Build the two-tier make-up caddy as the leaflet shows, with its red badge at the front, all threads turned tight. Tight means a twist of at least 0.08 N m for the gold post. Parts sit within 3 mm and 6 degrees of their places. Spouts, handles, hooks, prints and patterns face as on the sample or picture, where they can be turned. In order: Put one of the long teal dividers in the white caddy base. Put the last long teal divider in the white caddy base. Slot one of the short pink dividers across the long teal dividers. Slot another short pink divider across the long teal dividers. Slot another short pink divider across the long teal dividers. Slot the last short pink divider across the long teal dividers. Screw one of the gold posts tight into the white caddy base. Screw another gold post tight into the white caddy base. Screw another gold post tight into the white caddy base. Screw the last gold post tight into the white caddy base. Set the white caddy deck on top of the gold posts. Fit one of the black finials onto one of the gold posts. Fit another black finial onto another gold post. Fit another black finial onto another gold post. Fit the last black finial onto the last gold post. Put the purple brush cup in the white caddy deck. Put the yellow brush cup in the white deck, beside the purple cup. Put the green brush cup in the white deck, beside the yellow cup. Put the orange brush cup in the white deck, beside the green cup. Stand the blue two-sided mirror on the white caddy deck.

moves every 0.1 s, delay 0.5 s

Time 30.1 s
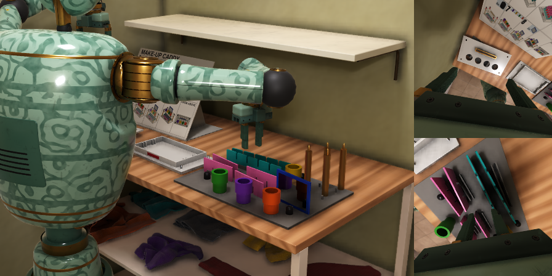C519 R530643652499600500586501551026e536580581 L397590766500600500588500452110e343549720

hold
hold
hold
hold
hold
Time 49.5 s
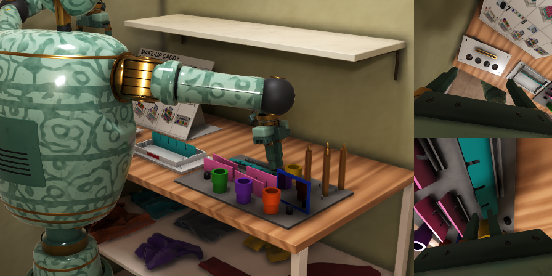C519 R546655643515598485573499568021e536585580 L397590766500600500588500452110e343549720

R499502500514499494500
R499502499514498495500
R499502499513498495500
R499502499514499494500
R499503500513499495500
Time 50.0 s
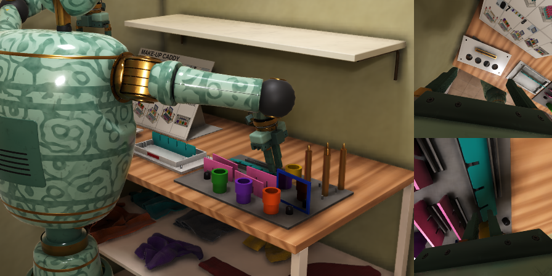C519 R546657643524597504571480568021e534584571 L397590766500600500588500452110e343549720

R500505501508499497500
R502506502
R503506503
R502505502
R501503501
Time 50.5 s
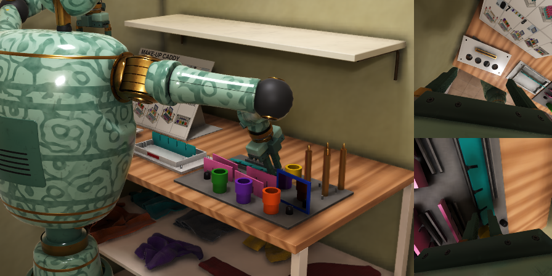C519 R546658643534590529566456561021e531581560 L397590766500600500588500452110e343549720

R501502500
hold
R500500500
hold
hold
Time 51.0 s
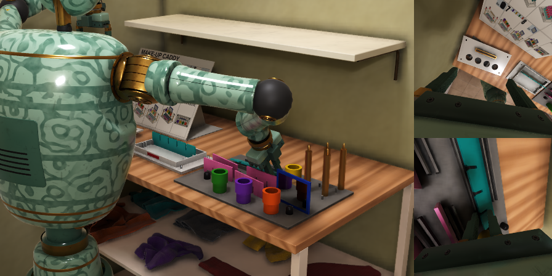C519 R547661644536586535564450558021e531581560 L397590766500600500588500452110e343549720

hold
R501499501500500499500
R503499502
R503497502500500499500
R501495502
R501494501
R501495501
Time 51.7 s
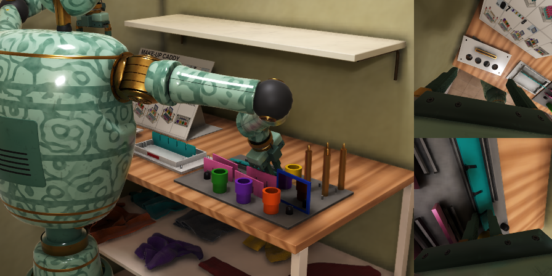C519 R547662644536586535564450558021e531582560 L397590766500600500588500452110e343549720

R502496502
R502497503
R503498503
R503500503
R503501503
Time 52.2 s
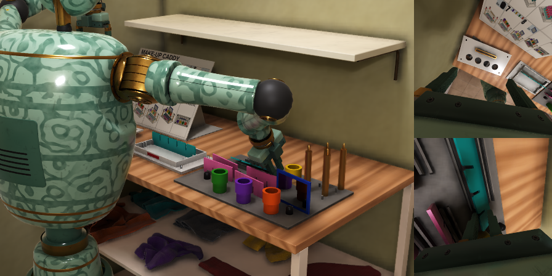C519 R548660645537586535563449558021e531582561 L397590766500600500588500452110e343549720

R503501503
R503500502
R502500502
R501500501
hold
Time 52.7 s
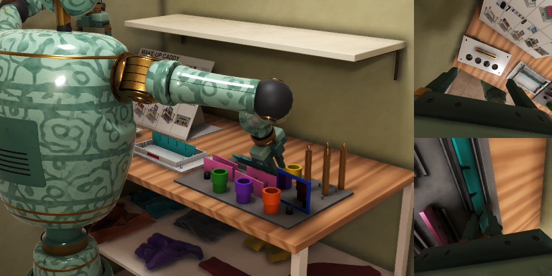C519 R550659647537586535563449558021e532582561 L397590766500600500588500452110e343549720

hold
R500499499500500500479
hold
hold
hold
hold
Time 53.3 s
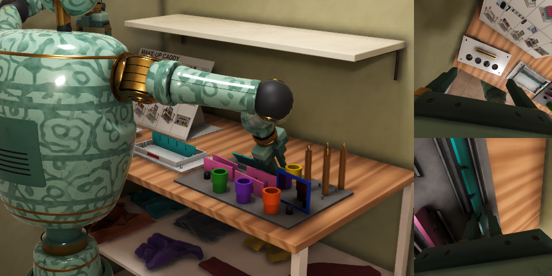C519 R551660648537586535563449558021e532583563 L397590766500600500588500452110e343549720

hold
R500491500
R498482500
R493479502499499501500
R485481506498499502500
R472484512496500504500
R460488517495500506500
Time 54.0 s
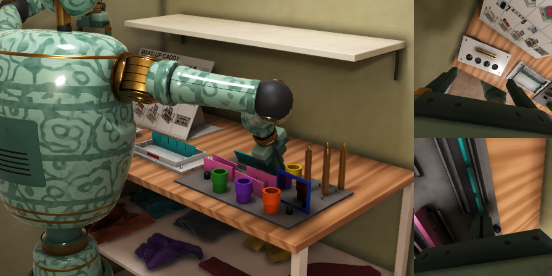C519 R551659648537586535563449558003e532583563 L397590766500600500588500452110e343549720

R454489520494499507500
R451490521494499508500e508505537
R450489521494500508500
R450489520494500507500
R450489519494500507500
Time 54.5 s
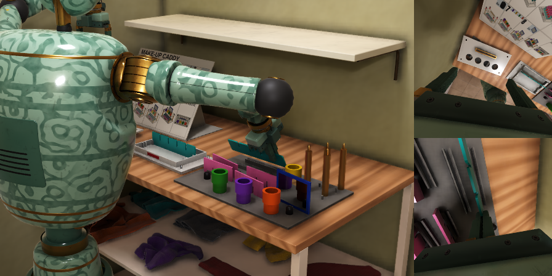C519 R544650650534588532564453561003e532582564 L397590766500600500588500452110e343549720

R450489519493500508500
R450492519493500508500
R450496520493500507500
R451503520493500506500
R453509521494500506500
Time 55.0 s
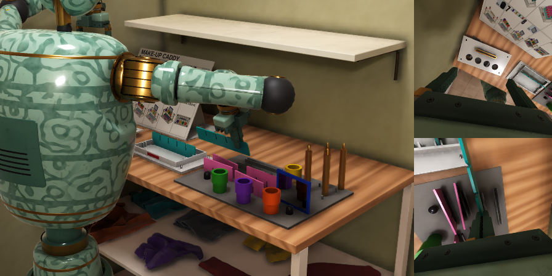C519 R518645662521595522569469565003e536585584 L397590766500600500588500452110e343549720

R458516520495501506500
R466519517495501506500
R475517512496501504500
R484511507499501502500
R492506503500500502500
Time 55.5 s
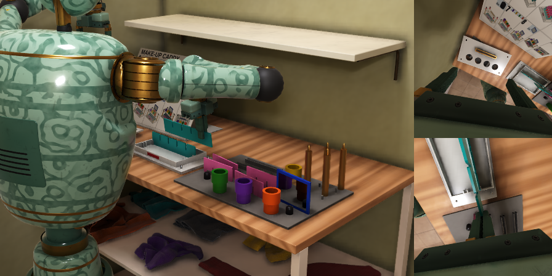C519 R490642673508599509572488568003e532585613 L397590766500600500588500452110e343549720

hold
hold
hold
hold
R501502499
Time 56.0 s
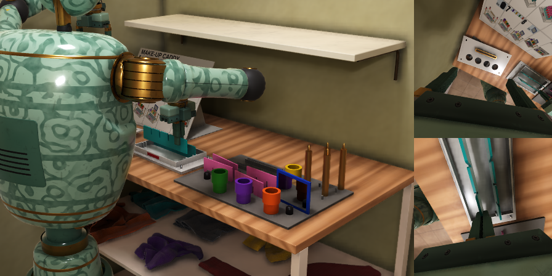C519 R474650682501600500574499567003e524590630 L397590766500600500588500452110e343549720

R501504499501501499500
R500505499
R499505499
R500504500
R500504500
R500505500
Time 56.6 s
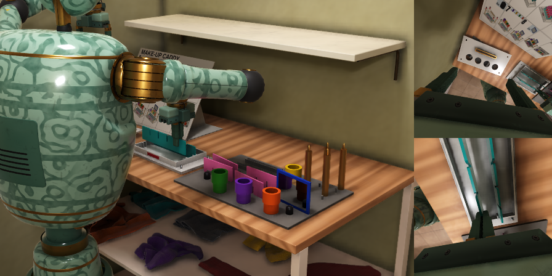C519 R473651682500600500574500568003e523591630 L397590766500600500588500452110e343549720

R500505499
R500505499
R500505500
R500505500
R500504499
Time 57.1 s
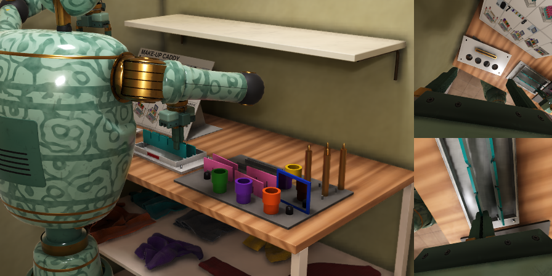C519 R473654682500600501574499567003e523593630 L397590766500600500588500452110e343549720

hold
R500500500
hold
hold
R499500500500500500512
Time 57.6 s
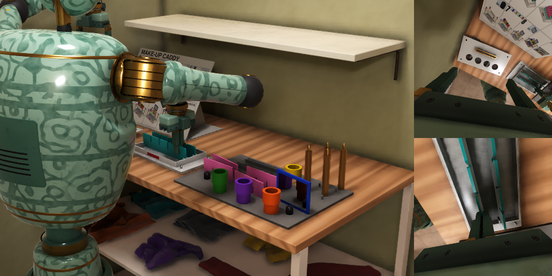C519 R473657682501600501574499567003e523595630 L397590766500600500588500452110e343549720

hold
R500499499
R500499499
hold
hold
R500492500
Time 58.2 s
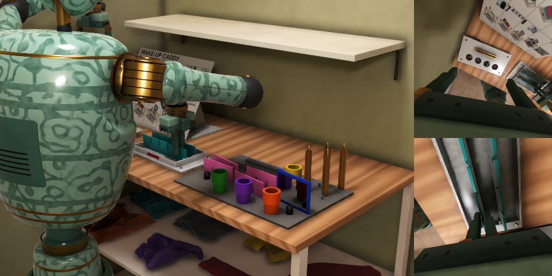C519 R473658682501600500574499567015e522595630 L397590766500600500588500452110e343549720

R500483499
R503478497
R507479494500500500505
R516483487500502500500
R527488480500503500500
R536495475499503500500
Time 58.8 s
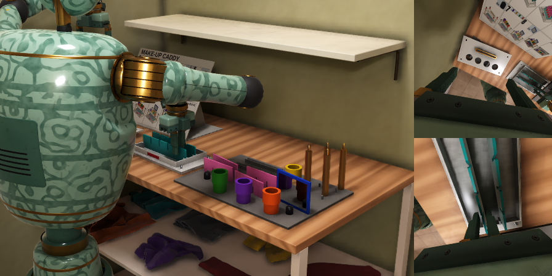C519 R473657682500600500574499567015e523594630 L397590766500600500588500452110e343549720

R541500473499503500500
R541502473499504500500
R541502474500504500500
R538503476500504500500
R532503479499503500500
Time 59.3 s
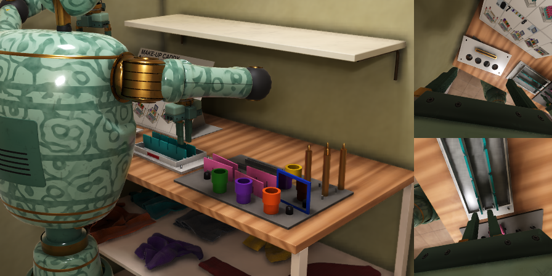C519 R480647676500600501576499565020e528587622 L397590766500600500588500452110e343549720

R523502484499502500500
R515501490
R508500495500501499500
hold
hold
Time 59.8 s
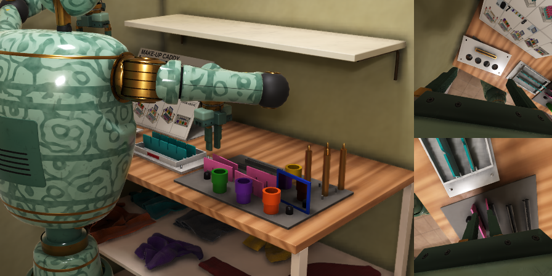C519 R503648662500600501580500560020e536586598 L397590766500600500588500452110e343549720

hold
R499506499
R498512498
R498517498501500500500
R499519499
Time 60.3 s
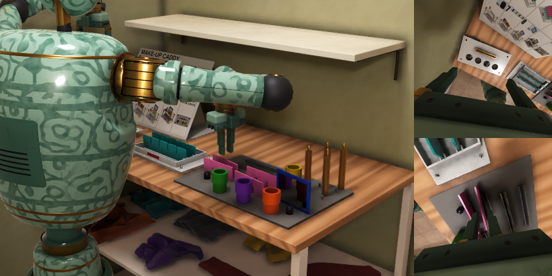C519 R510649657500600500582500558020e536585590 L397590766500600500588500452110e343549720

R500517499
R500512500
R500506500
hold
R499500499
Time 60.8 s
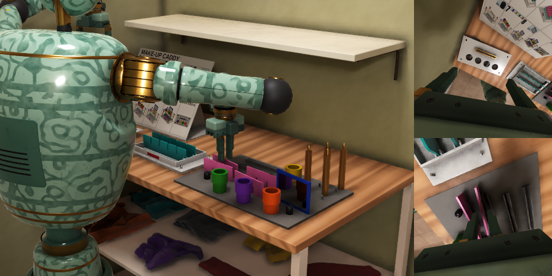C519 R510655657500600501582499558020e536587590 L397590766500600500588500452110e343549720

R499500499500500500480
hold
hold
hold
hold
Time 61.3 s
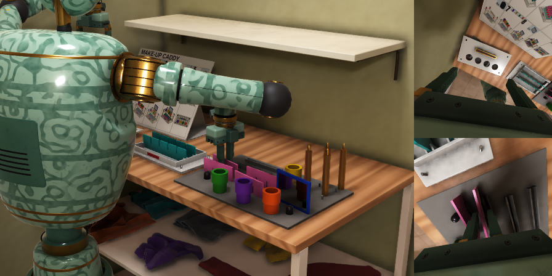C519 R510659657500600501582499558020e535590591 L397590766500600500588500452110e343549720

hold
R500491500
R500483501500501500500
R497479505500504500500
R493479512500507500500
R486480523500512499500
R480481532500518499500
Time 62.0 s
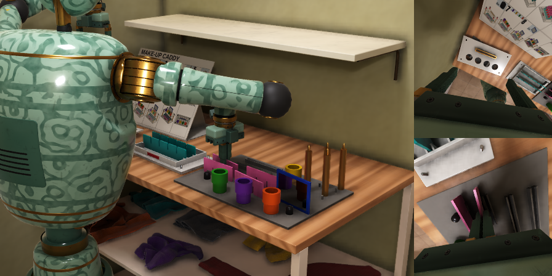C519 R510659657500600501582499558003e535590591 L397590766500600500588500452110e343549720

R474483535500522500500
R469485535501524500500
R465487533501526500500
R463489532500527501500
R462492531500526501500
